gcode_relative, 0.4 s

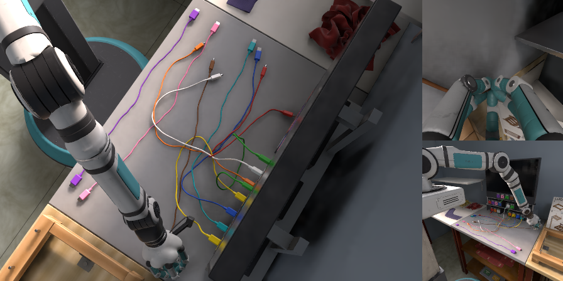R 711 -358 23, 52 -34 -79, 21 -84 50, 6, tips 0 -12 147, 7 -3 145, 4 8 144, -7 9 146, -19 0 145. Base. Camera 748 -244 1274, -11 19 -98, 85 53 1

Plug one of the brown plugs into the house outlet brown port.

G91 G1 X-19.8 Y9.8 Z51.1 A-1.9 B-2.4 C4.3 S10.2
M100 (thumb) 0.0 10.1 -8.4
M100 (index) -11.2 3.3 -11.8
M100 (middle) -7.7 -10.7 -11.0
M100 (ring) 7.5 -9.9 -11.4
M100 (little) 12.1 2.9 -10.4
